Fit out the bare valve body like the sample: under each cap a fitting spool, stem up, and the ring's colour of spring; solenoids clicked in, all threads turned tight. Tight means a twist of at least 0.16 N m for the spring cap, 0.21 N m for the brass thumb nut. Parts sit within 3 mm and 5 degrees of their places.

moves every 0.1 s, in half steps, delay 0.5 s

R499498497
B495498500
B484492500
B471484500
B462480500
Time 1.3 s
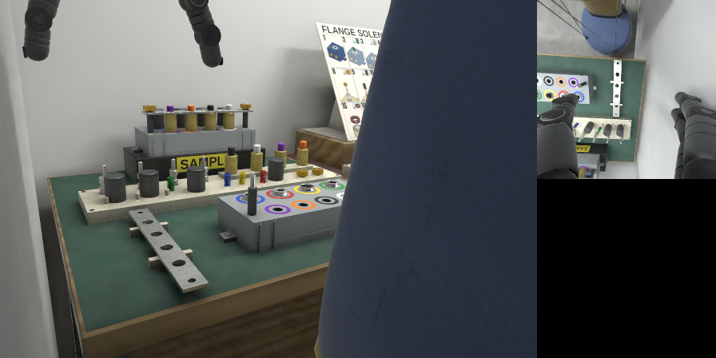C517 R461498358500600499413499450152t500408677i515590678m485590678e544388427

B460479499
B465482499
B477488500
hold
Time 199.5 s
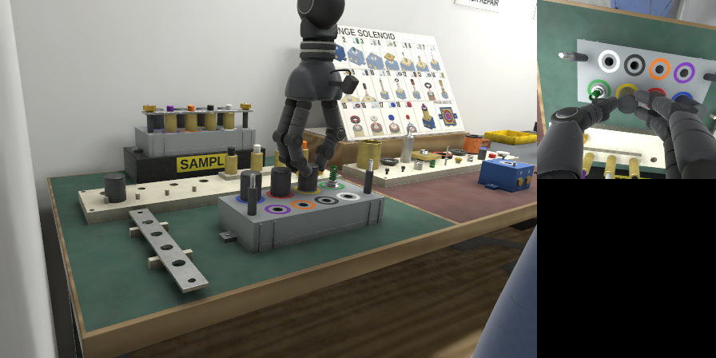C517 R520544418501600500413500451025t500475676i515522678m485523678e613414452

R499498497500560500500
R498496499500522500500
R498496499502504501500
hold
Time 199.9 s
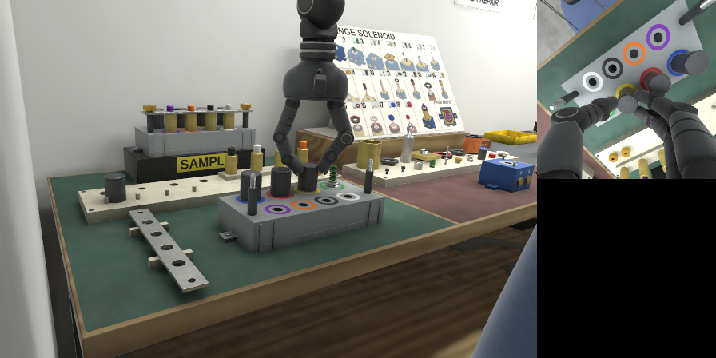C517 R520544417501600500402501520025t500475676i515522678m485523678e613418454

hold
R499492497t500512497i500492498m500490497
R499488497500496500500t500505499i500497499m500496499
R501484498500476500500t500499500i500501500m500501500e509488496
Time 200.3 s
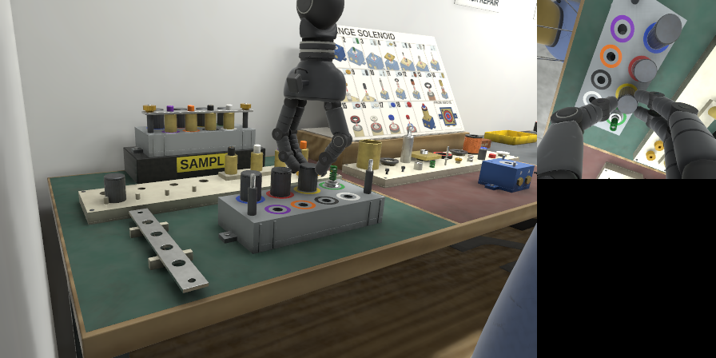C517 R520544417501600499421501561025t500475676i515522678m485523678e613420455

R501484498500454500500t500498500i500502500m500502500e508482493
R501490498500430500500t500497500i500503500m500504500e505486494
R499496497500414500500t500498500i500504500e503490495
R501498498500410500500t500498500i500504500m500503500
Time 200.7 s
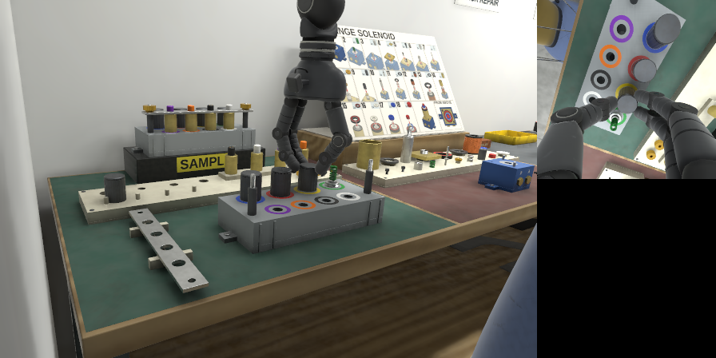C517 R520544417500600500421500561025t500475676i515522678m485523678e613420455

R501498498501408498500i500503500e500490496
R498498499501408498500i500502500
R496496498500408500500e499486493
R499498497500406500500
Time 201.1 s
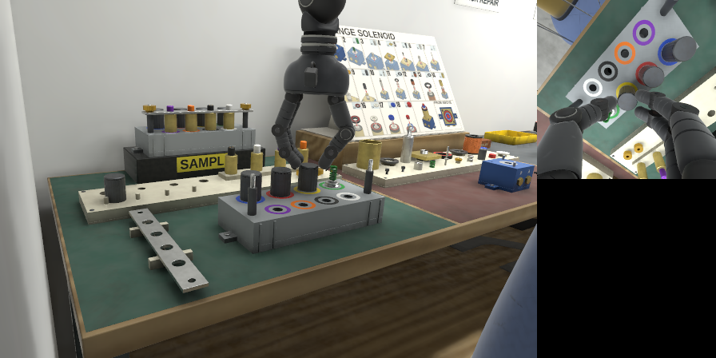C517 R520541417500600500403500523030t500472677i515524678m485526678e614416454

R501498498500406500500e501490494
R498498499500408500500
R496496498500408500500e497488492
R497498496500410500500
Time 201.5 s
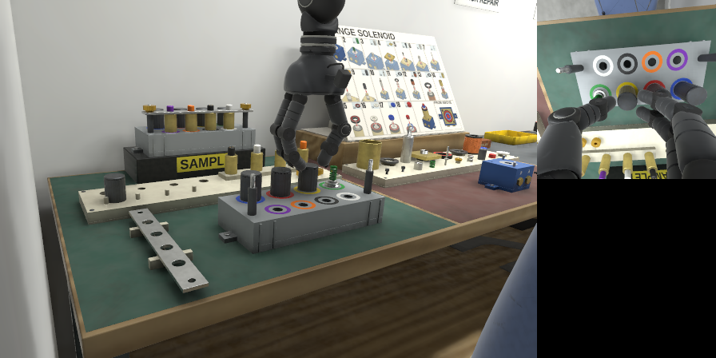C517 R520542418500600500411500455034t500471677i515527678m485528678e614414452

R497498496500408500500e497484489
R497498496500408500500
R497496496500408500500
R497496496500408500500e494486490
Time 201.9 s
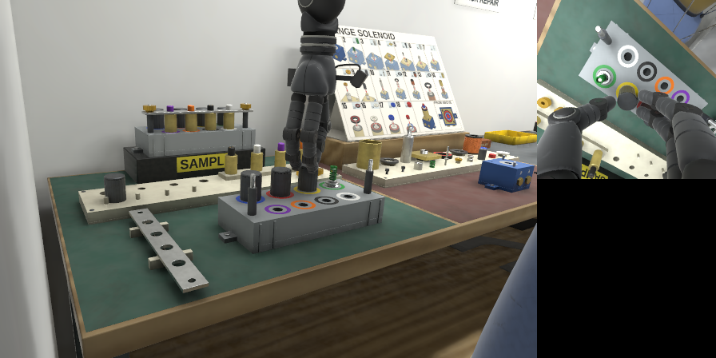C517 R520542418500600500463500407034t500471677i515528678m485528678e614411450

R497498496500408500500
R497498496500408500500e495486488
R497498496500408500500
R499496497502406501500e495484488
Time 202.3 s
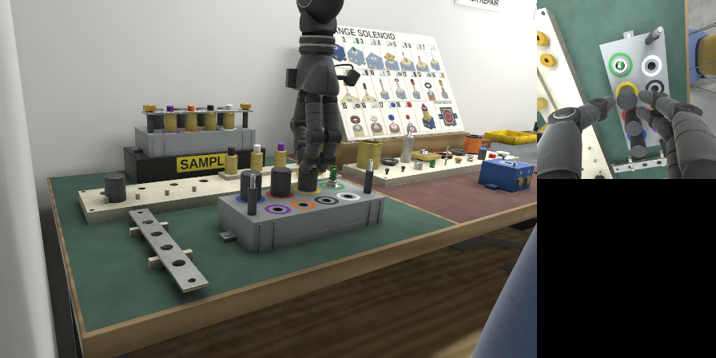C517 R520542418500600499533499405034t500471677i515528678m485528678e612407448

R500498496500408500500
R498498495500408500500e497486489
R499498497500408500500
R500496496500408500500e497486489
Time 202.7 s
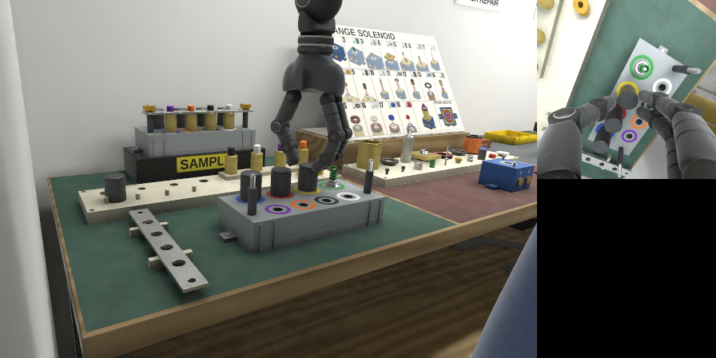C517 R519542418500600499587499450034t500471677i515528678m485528678e611403445

R500498496500408500500
R499498497500408500500e495486488
R501498498500408500500
R502496496500408500500e497484487
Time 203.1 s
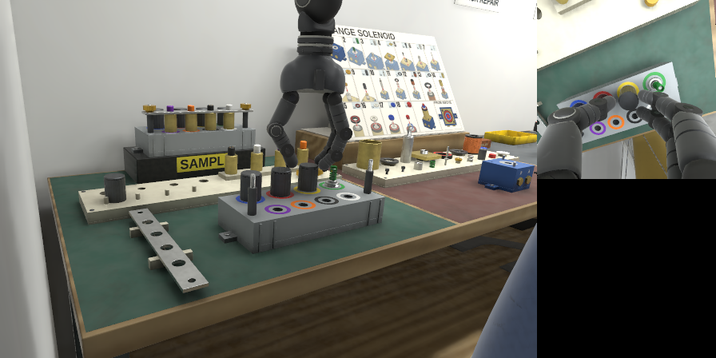C517 R519542417500600500598500519034t500471677i515528678m485528678e609399442

R504498497500408500500
R501500498500408500500e495488488
R501504498500410500500
R501506498500420500500
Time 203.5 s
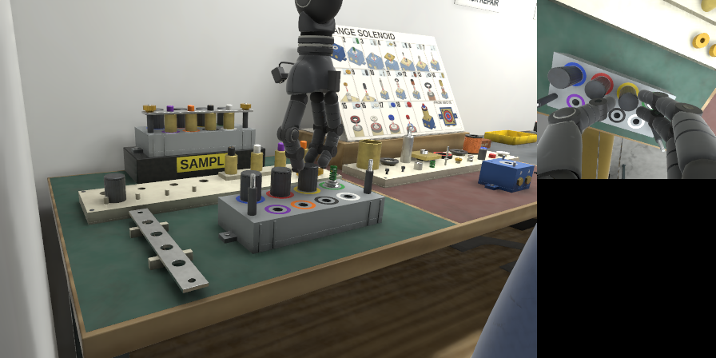C517 R519541417500600500562500579034t500471677i515528678m485528678e608395439

R501508498500438500500e489496495
R501504498500466500500
hold
hold
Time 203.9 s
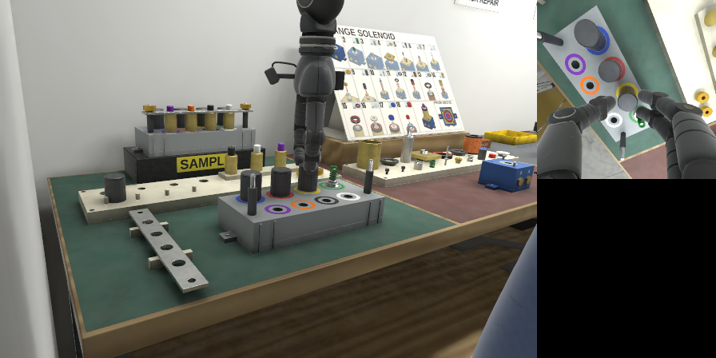C517 R520542417500600500495500600034t500471677i515528678m485528678e607391436

R499498497500502500500t500505500i500495500m500495500
R499498497501504498500
R499498497501508498500t500505500i500495500
R497498496500510500500t500499500i500495500m500495500
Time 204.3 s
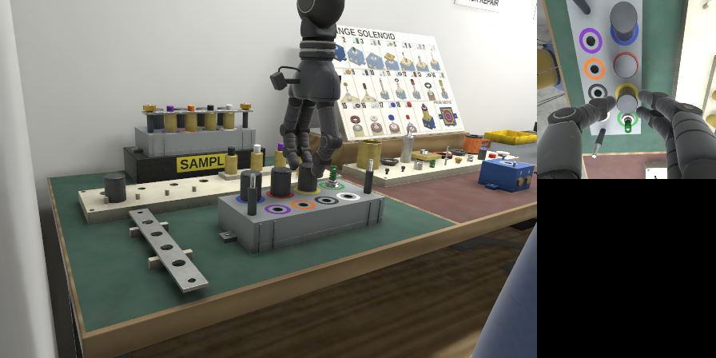C517 R520543417500600500458500591034t500471677i515528678m485528678e605389434

R497498496500518500500t500504498i500498499m500498499
R499498497502532501500t500510497i500494498m500494498
R499498497502558501500t500516494i500491496m500490496
R497498496500580500500t500516495i500491497m500489496e508518515
